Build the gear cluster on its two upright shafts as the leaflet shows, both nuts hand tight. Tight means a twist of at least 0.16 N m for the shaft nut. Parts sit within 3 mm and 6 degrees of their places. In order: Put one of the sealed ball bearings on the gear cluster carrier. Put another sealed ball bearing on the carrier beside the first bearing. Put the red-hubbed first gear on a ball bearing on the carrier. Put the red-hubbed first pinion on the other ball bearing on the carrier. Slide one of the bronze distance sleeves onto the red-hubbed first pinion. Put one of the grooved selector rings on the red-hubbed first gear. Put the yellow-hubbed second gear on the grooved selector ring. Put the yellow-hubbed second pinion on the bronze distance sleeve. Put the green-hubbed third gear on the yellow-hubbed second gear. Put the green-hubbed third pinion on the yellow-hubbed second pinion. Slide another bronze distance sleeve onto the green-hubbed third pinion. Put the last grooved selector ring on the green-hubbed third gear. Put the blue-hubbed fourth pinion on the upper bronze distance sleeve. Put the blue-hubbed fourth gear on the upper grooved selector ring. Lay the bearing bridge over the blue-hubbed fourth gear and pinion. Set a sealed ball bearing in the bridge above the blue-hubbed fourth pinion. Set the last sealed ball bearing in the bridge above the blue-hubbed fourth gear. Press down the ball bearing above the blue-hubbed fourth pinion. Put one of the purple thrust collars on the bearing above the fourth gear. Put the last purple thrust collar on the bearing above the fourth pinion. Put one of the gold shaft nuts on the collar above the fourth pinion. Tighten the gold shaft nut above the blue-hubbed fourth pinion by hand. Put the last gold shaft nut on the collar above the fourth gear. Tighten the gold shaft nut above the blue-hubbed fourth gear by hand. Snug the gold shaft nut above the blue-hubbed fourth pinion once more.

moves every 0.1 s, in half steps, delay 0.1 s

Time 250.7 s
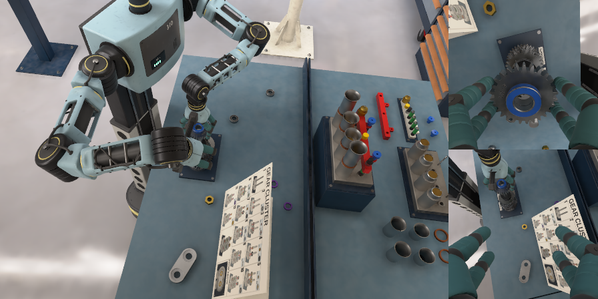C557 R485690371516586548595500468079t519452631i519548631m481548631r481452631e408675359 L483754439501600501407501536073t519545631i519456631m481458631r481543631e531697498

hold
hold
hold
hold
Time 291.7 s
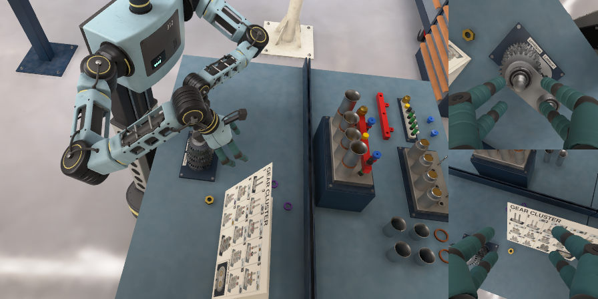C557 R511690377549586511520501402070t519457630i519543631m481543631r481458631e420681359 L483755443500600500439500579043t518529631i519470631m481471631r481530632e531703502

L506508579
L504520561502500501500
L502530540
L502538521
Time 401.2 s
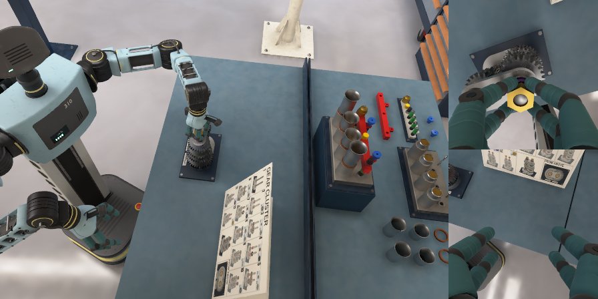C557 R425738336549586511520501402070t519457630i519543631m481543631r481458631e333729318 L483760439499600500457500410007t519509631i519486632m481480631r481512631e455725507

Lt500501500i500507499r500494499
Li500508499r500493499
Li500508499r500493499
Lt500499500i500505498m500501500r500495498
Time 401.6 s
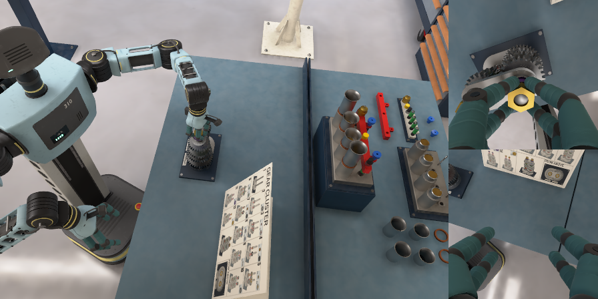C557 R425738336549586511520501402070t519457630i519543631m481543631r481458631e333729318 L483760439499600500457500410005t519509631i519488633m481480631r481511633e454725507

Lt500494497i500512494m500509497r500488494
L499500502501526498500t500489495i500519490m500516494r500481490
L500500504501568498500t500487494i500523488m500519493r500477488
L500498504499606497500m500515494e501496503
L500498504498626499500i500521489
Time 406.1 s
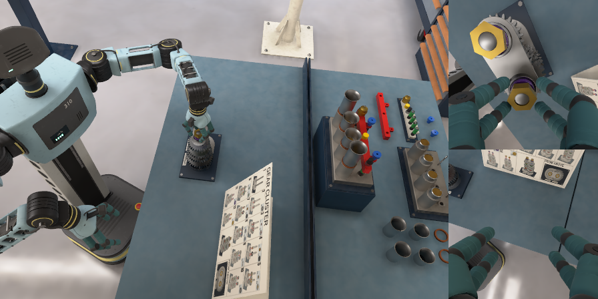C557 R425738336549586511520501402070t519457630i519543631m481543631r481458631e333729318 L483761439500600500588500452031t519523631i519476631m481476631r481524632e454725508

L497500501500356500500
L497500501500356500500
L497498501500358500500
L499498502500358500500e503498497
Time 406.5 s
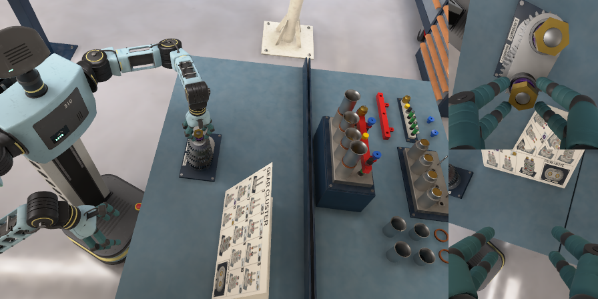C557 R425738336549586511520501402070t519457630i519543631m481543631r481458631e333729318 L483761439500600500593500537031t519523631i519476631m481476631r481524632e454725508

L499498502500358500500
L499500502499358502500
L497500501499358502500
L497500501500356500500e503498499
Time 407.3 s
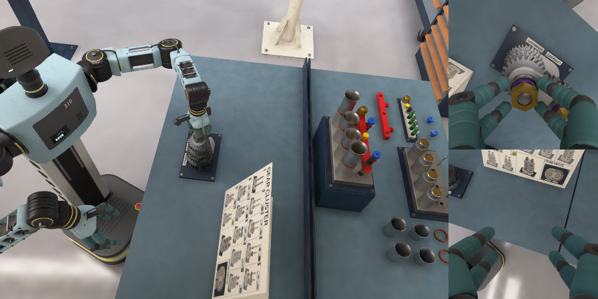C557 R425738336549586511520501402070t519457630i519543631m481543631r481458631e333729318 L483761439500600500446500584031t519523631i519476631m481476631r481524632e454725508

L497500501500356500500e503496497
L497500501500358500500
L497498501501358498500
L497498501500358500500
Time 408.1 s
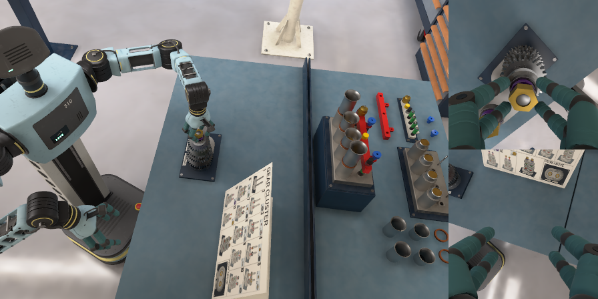C557 R425738336549586510520501402070t519457630i519543631m481543631r481458631e333729318 L483761439500600500427500432031t519523631i519476631m481476631r481524632e454725508

L497498501t500495500i500505500m500504500r500494500
Lt500495500i500505500m500504500r500495500
Lt500495500i500505500m500504500r500495500
Lt500495500i500505500m500504500r500495500
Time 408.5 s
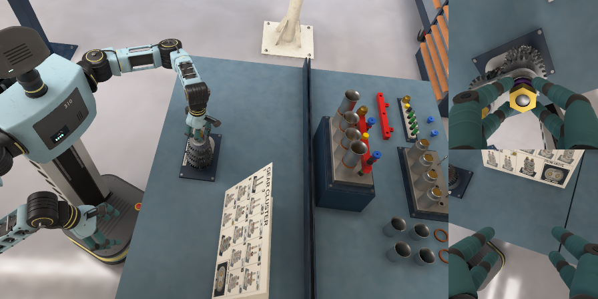C557 R425738336549586511520501402070t519457630i519543631m481543631r481458631e333729318 L483761439500600501450501413020t519517631i519482631m481481631r481517631e454725508

Lt500495500i500505500m500504500r500499500
Lt500495500i500505500m500504500r500501500
Lt500495500i500505500m500505500
L499500502498526499500t500495500i500499500m500505500
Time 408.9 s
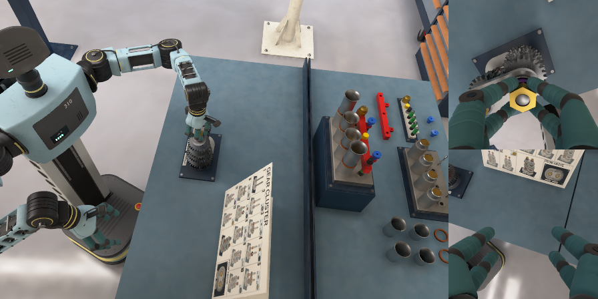C557 R425738336549586510520501402070t519457630i519543631m481543631r481458631e333729318 L483761439500600501450501414008t519511631i519487631m481484631r481516631e454725508

L497498501497572501500t500494500i500499500m500506500
L497498501497614501500m500506500
L497500501499636502500m500507499
L499500502500642500500m500508499e503496497
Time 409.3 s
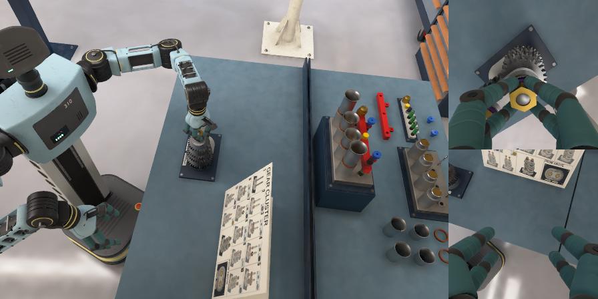C557 R425738336549586511520501402070t519457630i519543631m481543631r481458631e334729318 L483761439500600500423500436005t519508632i519487631m481486632r481516631e454725508

L500500500500642500500m500509499
L500500500500642500500t499495498i500502499m500505498r500498499
L498500499500642500500t499490495i500510496m500512494r500490496
L497502501500642500500t499486493i500517493m500519490r500483493
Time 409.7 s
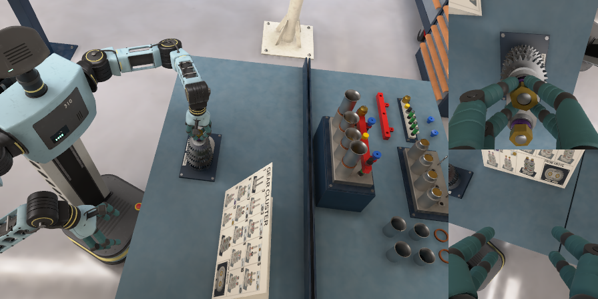C557 R425738336549586510520501402070t519457630i519543631m481543631r481458631e334729318 L483761439500600500402500518005t520508633i519487631m481488633r481516631e454725508

L497500501500642500500t498483492i500520491m500523488r500480492e503496497
L497500501500642500500i500518491r500482492
L497498501500644500500m500521489
L499498502500644500500
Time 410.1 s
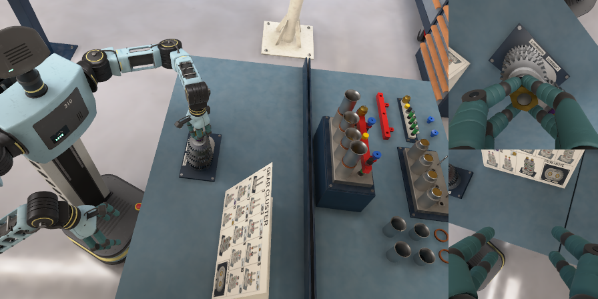C557 R425738336549586511520501402070t519457630i519543631m481543631r481458631e333729318 L483761439500600500451500587000t521505631i519490630m481490631r481513630e454725508

L499498502500642500500
L499498502500642500500e503496497
L499498502500642500500
L500498500500642500500
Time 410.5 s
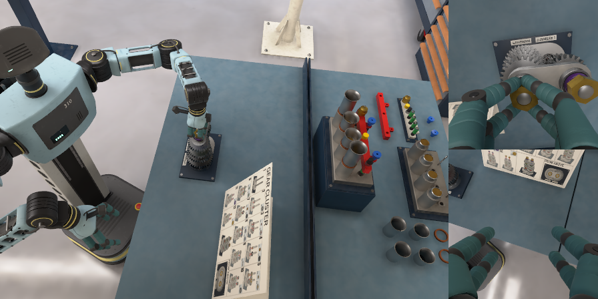C557 R425738336549586511520501402070t519457630i519543631m481543631r481458631e333729318 L483761439500600500535500593000t521504631i519490630m481491631r481512630e454725508

L500498500501642498500
L502498501501642498500
L502498501500642500500e503496499
L500498500500642500500
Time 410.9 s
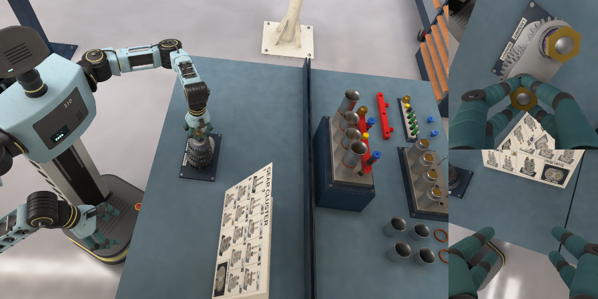C557 R425737336549586510520501402070t519457630i519543631m481543631r481458631e334729318 L483761440500600500594500533000t521504631i519490630m481490631r481512630e454725508

L500498500500642500500
L500498500498644499500
L500498500498644499500e501498503
L500498500498616499500t499490494i500516493m500518491r500486494
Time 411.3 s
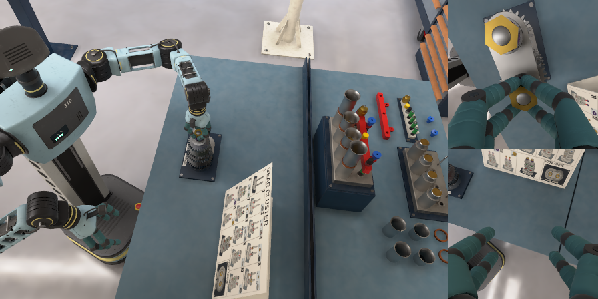C557 R425738336549586510520501402070t519457630i519543631m481543631r481458631e334729318 L483761440500600500586500448000t521504631i519489630m481490631r481512630e454725508

L501498498501570498500t499502498i500505497m500506496r500496498
Lt498514500i500492500m500491499r500507501
Lt498518501i500487501m500487500r500511501
L500498500498500499500t498519501i500486501m500487500r500513501
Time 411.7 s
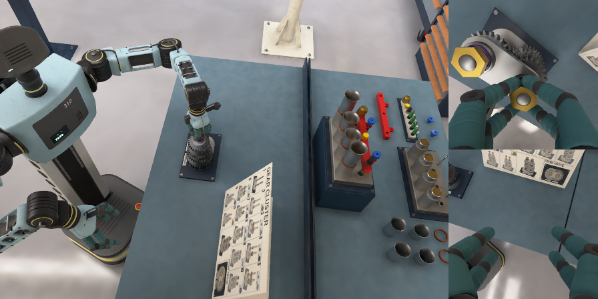C557 R425738336549586510520501402070t519457630i519543631m481543631r481458631e334729318 L483761440500600500548500412004t521508630i519488630m481488631r481513630e454725508

Lt499511500m500489500r500508501
Lt499503500i500497500m500494500r500503500
Lm500499500
L497500501500474500500t500498500m500502500
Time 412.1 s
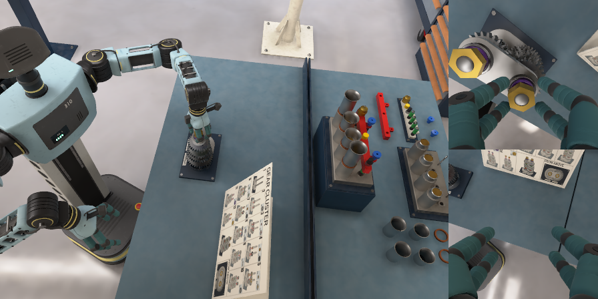C557 R425738336549586510520501402070t519457630i519543631m481543631r481458631e333729318 L483761439500600500548499412034t519525631i519475631m481474631r481524631e454725508

L498500499500428500500i500501500
L498498499500386500500
L497498501500364500500e502500496
L497498503500358500500
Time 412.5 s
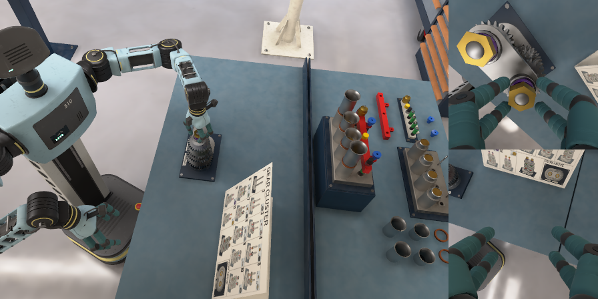C557 R425738336549586511520501402070t519457630i519543631m481543631r481458631e333729318 L483761439500600500576499434031t519524631i519476631m481476631r481524631e454725508

L497498503500358500500
L499500502500358500500e503496497
L500500500500358500500
L499500502500356500500
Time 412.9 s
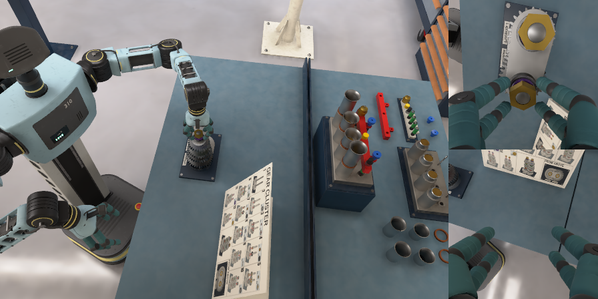C557 R425738336549586510520501402070t519457630i519543631m481543631r481458631e333729318 L483761439501600500599499516031t519524631i519476631m481476631r481524631e454725508

L497498501500356500500
L497498501500358500500
L497498501499358502500e502498496
L497500501500358500500
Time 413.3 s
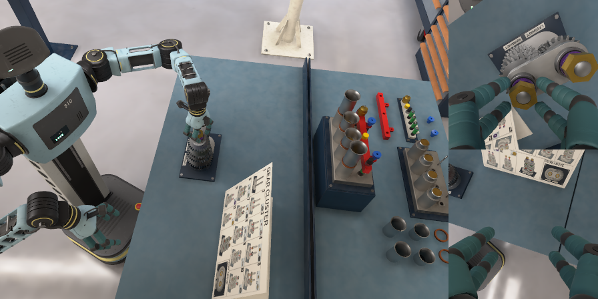C557 R425738336549586511520501402070t519457630i519543631m481543631r481458631e333729318 L483761439500600501551499586031t519524631i519476631m481476631r481524631e454725507

L499500502500358500500
L499500502500358500500
L499498502498356499500e502498501
L498498504498356499500
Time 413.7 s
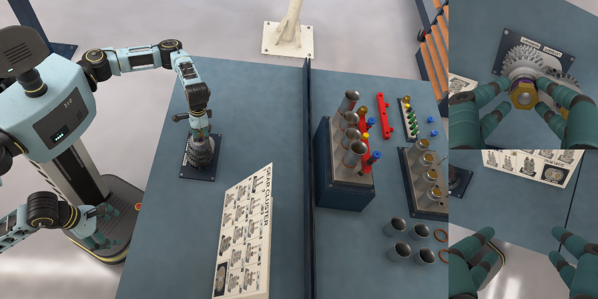C557 R425738336549586511520501402070t519457630i519543631m481543631r481458631e333729318 L483761439500600501466499594031t519524631i519476631m481476631r481524631e454725507

L497498503500358500500
L497498501500358500500
L497500501500358500500e502498501
L499500502500356500500
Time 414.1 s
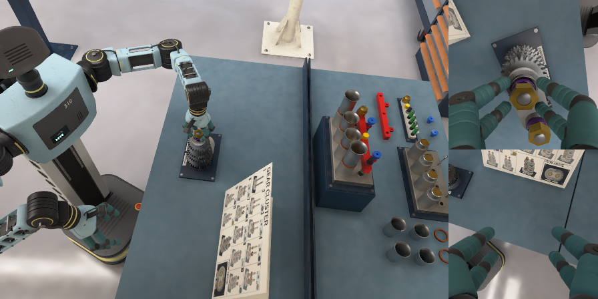C557 R425738336549586510520501402070t519457630i519543631m481543631r481458631e333729318 L483761439499600500406499534031t519524631i519476631m481476631r481524631e454725508

L499498502500356500500
L497498501500358500500
L497498501501358498500
L497500501501384498500t500495500i500505500m500505500r500495500
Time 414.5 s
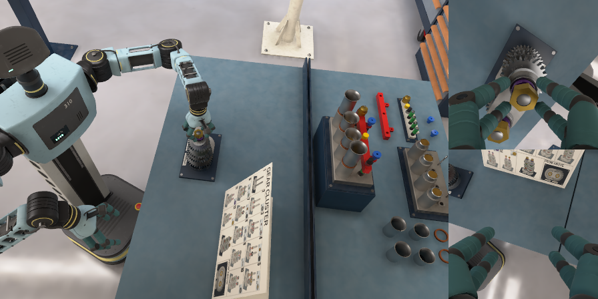C557 R425738336549586511520501402070t519457630i519543631m481543631r481458631e333729318 L483761439499600500414499449031t519524631i519476631m481476631r481524631e454725508

hold
Lt500495500i500505500m500505500
Lt500495500i500505500m500505500r500495500
Lt500495500i500505500m500501500r500495500
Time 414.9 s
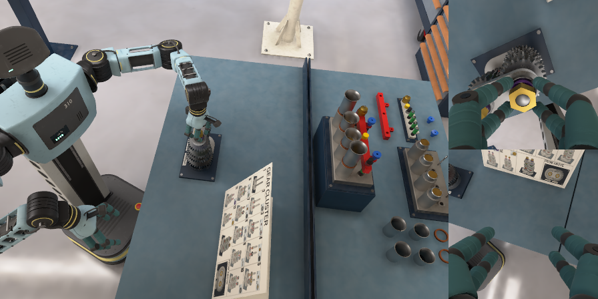C557 R425738336549586511520501402070t519457630i519543631m481543631r481458631e333729318 L483761439500600500450500414022t519519631i519481631m481480631r481520631e454726508

Lt500495500i500505500r500495500
Lt500495500i500505500r500495500
Lt500495500i500505500r500498500
Lt500495500i500505500r500501500
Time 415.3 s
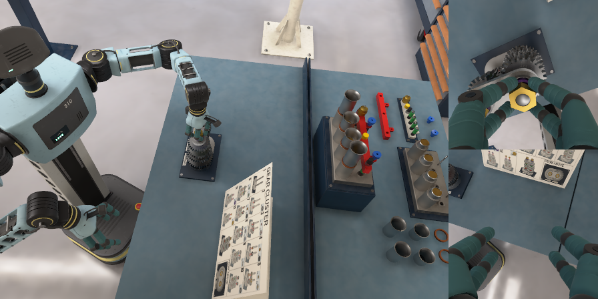C557 R425738336549586510520501402070t519457630i519543631m481543631r481458631e333729318 L483761439500600500450500414010t519513631i519486631m481481631r481515631e454726508

L499500502500526500500t500495500i500500499e502492501
L497500501500572500500t500494500i500499500
L497500503500614500500t500497498i500506498m500506498r500494498
L497500503500634500500t500494496i500514495m500514495r500486495
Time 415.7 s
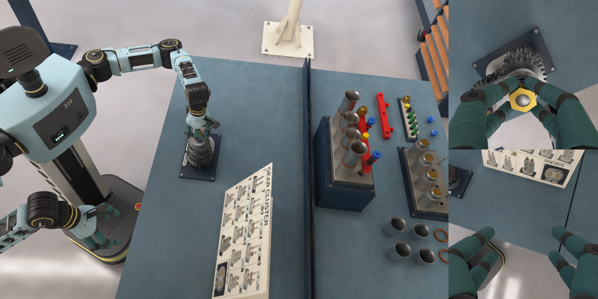C557 R425738336549586511520501402070t519457630i519543631m481543631r481458631e333729318 L483761439500600500436500423004t519507632i519487631m481480631r481516631e454725508

L497498503500642500500t499491494i500521490m500520492r500479491
L497498503500642500500i500520490m500519492r500479491
L497498503500642500500t499492496e502496501
L497498503500642500500i500518491
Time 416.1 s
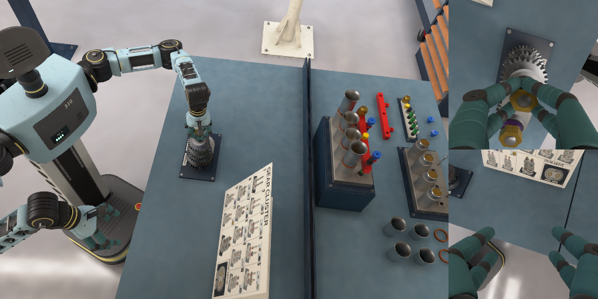C557 R425738336549586511520501402070t519457630i519543631m481543631r481458631e333729318 L483761439500600500400500496000t519504629i519491630m481484630r481515631e454725508

L498496504500642500500
L498496504499642502500
L500498504499642502500
L500498504500642500500e503496499
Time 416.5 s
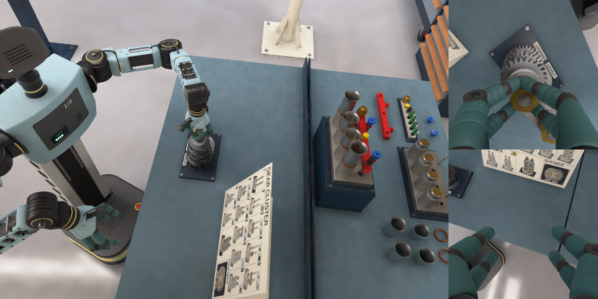C557 R425738336549586511520501402070t519457630i519543631m481543631r481458631e333729318 L483761439500600500433500574000t519503629i519491630m481484630r481515631e454725508

L501496503500642500500
L503496503500642500500
L504496502500642500500
L504496502498642499500
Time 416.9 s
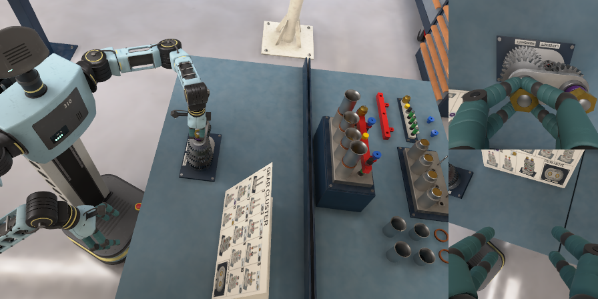C557 R425738336549586511520501402070t519457630i519543631m481543631r481458631e334729318 L482761439500600501514499599000t519503629i519491630m481484630r481515631e454725508

L504496502498642499500e502496501
L504496500500642500500
L503496499500642500500
L503496497500644500500
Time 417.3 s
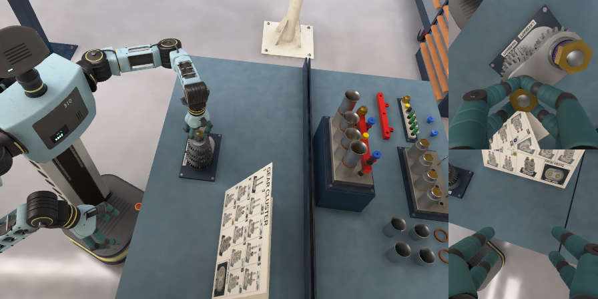C557 R425737336549586510520501402070t519457630i519543631m481543631r481458631e334729318 L482761440500600500585500553000t519503629i519491631m481484630r481515631e454725508

L502496496498644499500e503496499
L502496496498642499500
L500496496498642499500
L500496496499642497500
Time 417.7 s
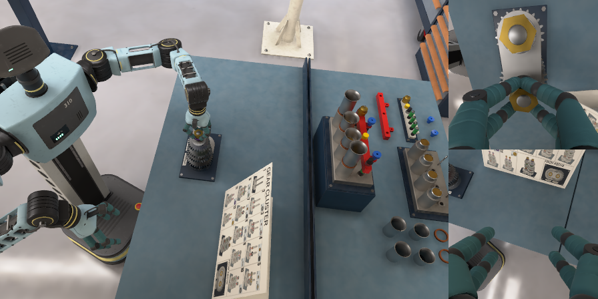C557 R425737337549586510520500402070t519457630i519543631m481543631r481458631e334729318 L483761440500600500595500468000t519503628i519490631m481484630r481515631e454725508

L498496495499616497500t499496497i500516492m500516493r500482492
L498496495501570498500t499506500i500504496m500507497r500492496
Lt499516502i500491500m500496500r500504499
L495496496500508500500t499519503i500486501m500493501r500509500
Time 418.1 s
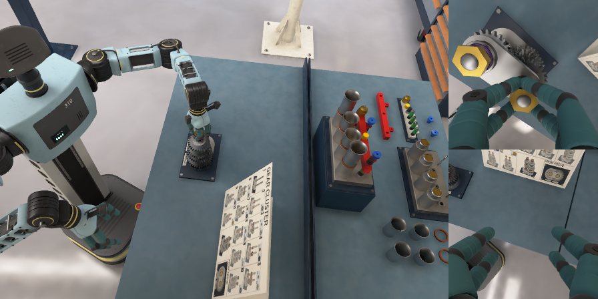C557 R426738336549586510520500402070t519457630i519543631m481543631r481458631e334729318 L483761440500600500551500414000t519504628i519490630m481484630r481515631e454725508

Lt499518503i500486501m500493501r500509501
Lt500511501i500491500
L499498502t500503500i500497500m500498500r500503500
Lt500499500
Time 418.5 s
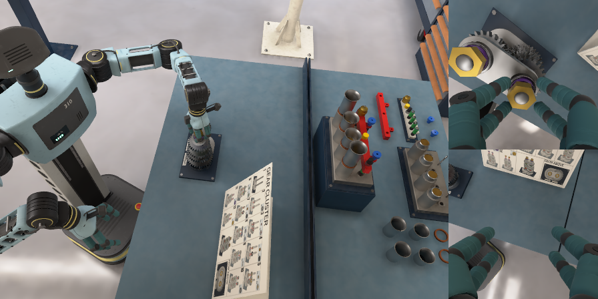C557 R425738336549586511520501402070t519457630i519543631m481543631r481458631e333729318 L483761439500600500548500412033t518525631i519476631m481477631r481523631e454725508

L499498502500472500500
L497500501500426500500t500498500e503494499
L497500501500386500500
L497498501500366500500r500499500
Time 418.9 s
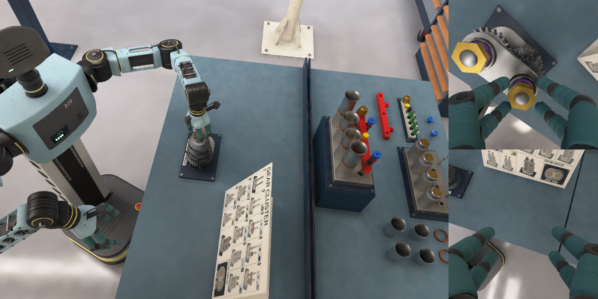C557 R425738336549586510520501402070t519457630i519543631m481543631r481458631e333729318 L483761439500600500562500422032t518524631i519476631m481476631r481524631e454725508

L497498501500360500500
L497498501500358500500
L499500502500356500500e503498499
L499500502500356500500
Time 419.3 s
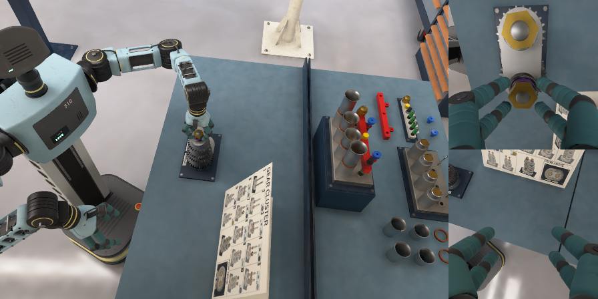C557 R425738336549586510520501402070t519457630i519543631m481543631r481458631e333729318 L483761439500600500600500494031t518524631i519476631m481476631r481523631e454725508

L499498502500356500500
L497498501500358500500
L497498501500358500500e502500496
L497500501500358500500
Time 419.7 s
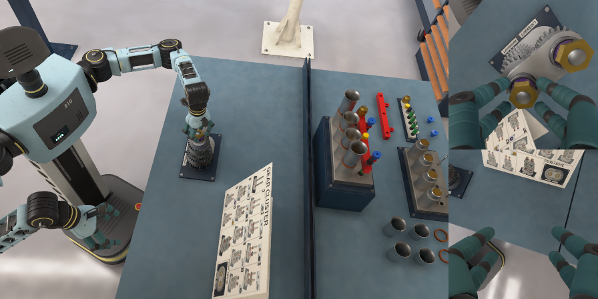C557 R425738336549586510520501402070t519457630i519543631m481543631r481458631e334729318 L483761439500600500568500573031t518523631i519476631m481476631r481523631e454725508

L499500502500358500500
L499500502500358500500e502498501
L499498502500358500500
L497498501500356500500
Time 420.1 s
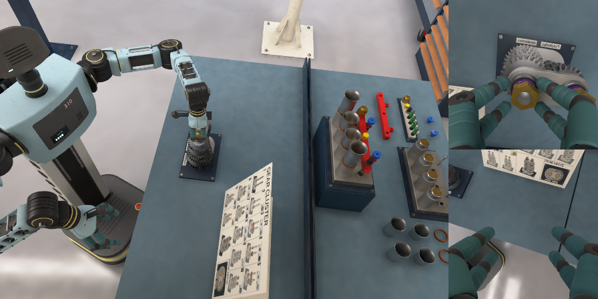C557 R425738336549586511520501402070t519457630i519543631m481543631r481458631e333729318 L483761439500600501487499599031t518523631i519476631m481476631r481523631e454725508

L497498501500356500500
L497500501500358500500
L498500504498358499500e501496503
L498500504498358499500
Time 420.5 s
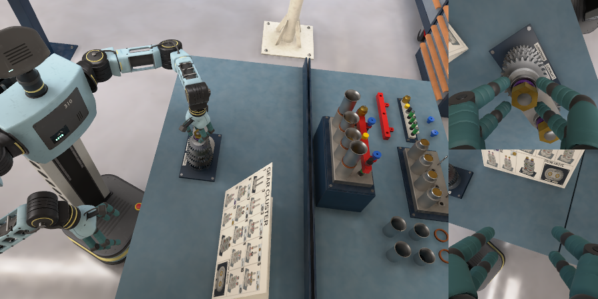C557 R425738336549586510520501402070t519457630i519543631m481543631r481458631e333729318 L483761439499600501415499553031t518523631i519476631m481476631r481523631e454725507

L498498504500356500500
L497498501500358500500
L498498499500358500500
L497498501500358500500e503496499
